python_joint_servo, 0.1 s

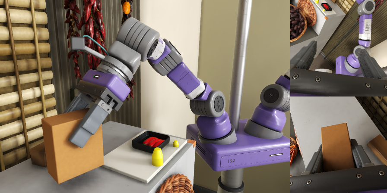R joints 62 30 52 55 108 -62 43, 474 -678 101, 34 -62 -71, -87 -49 0, 53. L joints 14 17 28 77 38 94 114, 389 39 227, -25 -87 -42, -93 11 34, 94. Torso joints 400. Camera 871 -633 266, -94 22 -25, 22 97 0
right.servo_j([1.075, 0.517, 0.900, 0.960, 1.893, -1.083, 0.750])
right.gripper.move(0.053)
left.servo_j([0.237, 0.295, 0.497, 1.336, 0.660, 1.635, 1.990])
left.gripper.move(0.094)
torso.move(0.400)

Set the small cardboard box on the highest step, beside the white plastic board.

right.servo_j([1.085, 0.534, 0.913, 0.953, 1.902, -1.046, 0.711])
right.gripper.move(0.050)
left.servo_j([0.239, 0.293, 0.497, 1.338, 0.661, 1.636, 1.989])
